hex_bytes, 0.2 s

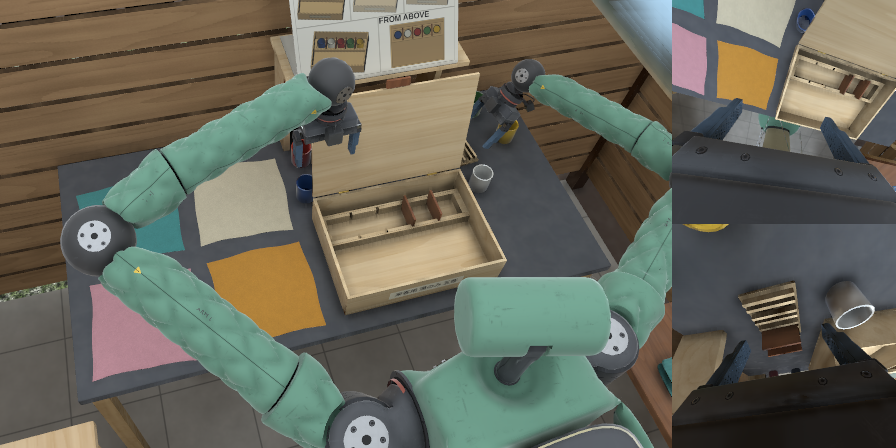R 505 1344 1237, -46 86 -20, 39 0 -92, 100. L 51 1046 876, 0 100 0, 94 0 35, 110. Base. Camera 1450, 6 83 55, 100 -7 0

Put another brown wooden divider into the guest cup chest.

7517868DE80080080016D7FB7FF7FE800800800000800800800
